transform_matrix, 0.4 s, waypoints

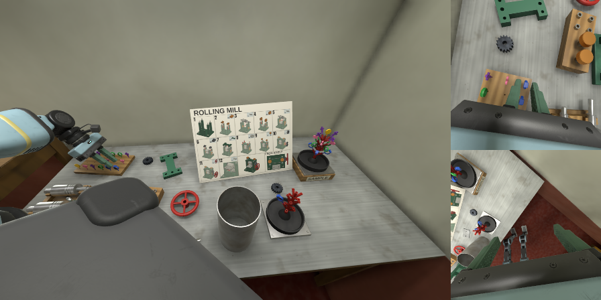R 535 -257 384, 0 0 -100, 0 -100 0, 110. L 247 699 69, 26 -39 -88, -84 -55 -1, 21. Base. Head 36 41. Camera 172 50 523, 61 44 -66, 59 -81 0
right matrix: 1.000 0.002 0.002 0.535 0.002 -1.000 0.000 -0.257 0.002 0.000 -1.000 0.384; gripper: 0.110
left matrix: 0.482 -0.837 0.259 0.247 -0.742 -0.547 -0.387 0.699 0.466 -0.006 -0.885 0.069; gripper: 0.021
base: 0.000 0.000 0.000
head: 0.630 0.717

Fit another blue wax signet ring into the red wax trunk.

right matrix: 1.000 -0.001 0.001 0.536 -0.001 -1.000 0.001 -0.257 0.001 -0.001 -1.000 0.384
left matrix: 0.482 -0.837 0.259 0.251 -0.742 -0.547 -0.386 0.694 0.465 -0.006 -0.885 0.058
